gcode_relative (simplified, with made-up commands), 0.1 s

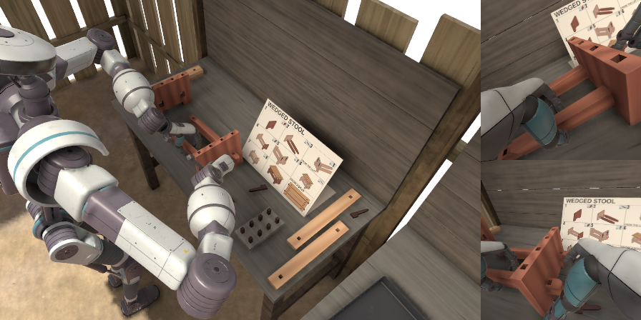R 509 -184 123, 0 53 -85, 100 0 0, 83, tips 21 -11 152, 21 128 153, 9 55 93. L 507 9 67, 1 -14 -99, -100 -4 -1, 42, tips 21 -27 153, 30 -89 155, 5 -89 155. Base. Camera 53 -946 1323, 37 48 -79, 79 -61 0

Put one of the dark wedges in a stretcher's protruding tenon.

T1 G91 G1 X0.0 Y0.0 Z0.0 A0.0 B0.0 C0.0 S85.2
